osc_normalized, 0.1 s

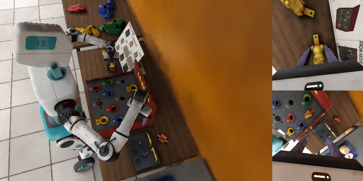R 400 -370 329, 0 0 -100, 50 -87 0, 80. L 510 301 26, 0 0 -100, 95 -30 0, 55. Base. Camera 103 -796 1400, 30 47 -83, 89 -45 6

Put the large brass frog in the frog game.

[0.000, 0.000, 0.000, 0.000, 0.000, 0.000, -0.25, 0.001, 0.000, 0.069, -0.002, -0.001, -0.014, 0.29, 0.000, 0.000, 0.000]
